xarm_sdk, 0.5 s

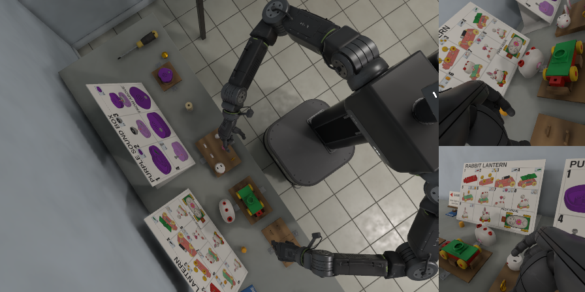R 442 -216 909, -9 67 -73, 99 12 -1, 42, tips 13 2 105, 13 76 105, 5 36 62, -8 34 55, -18 33 50. L 513 186 869, -1 -5 -100, -79 62 -3, 23, tips 13 -14 104, 13 -65 105, 5 -36 62, -8 -34 55, -18 -33 50. Base. Camera 559 -168 2058, -5 -7 -100, -82 57 1
right.set_servo_cartesian([441.9, -216.4, 909.4, -179.0, -42.9, 96.0])
right.set_gripper_position(441)
right.move_thumb(12.9, 2.1, 104.8)
right.move_index(12.7, 76.5, 105.3)
right.move_middle(5.2, 36.4, 61.9)
right.move_ring(-8.1, 34.4, 54.9)
right.move_little(-17.9, 32.9, 49.8)
left.set_servo_cartesian([513.0, 185.8, 868.5, -178.4, -2.6, -128.1])
left.set_gripper_position(247)
left.move_thumb(12.9, -14.5, 104.4)
left.move_index(12.8, -64.8, 105.4)
left.move_middle(5.0, -36.3, 62.1)
left.move_ring(-8.0, -34.3, 55.1)
left.move_little(-17.5, -33.2, 49.7)
base.move(0.0, 0.0, 0.0)

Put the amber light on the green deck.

right.set_servo_cartesian([431.0, -258.2, 925.6, -179.9, -48.3, 97.2])
right.set_gripper_position(445)
right.move_thumb(12.9, 2.2, 104.8)
right.move_index(12.7, 76.4, 105.4)
right.move_middle(5.2, 36.4, 62.0)
right.move_ring(-8.1, 33.3, 55.9)
right.move_little(-17.3, 33.1, 49.4)
left.set_servo_cartesian([562.8, 164.1, 844.8, -175.8, 17.1, -141.7])
left.set_gripper_position(243)
left.move_middle(5.0, -36.3, 62.2)
left.move_little(-17.3, -33.2, 49.9)
base.move(0.0, 0.2, 0.0)
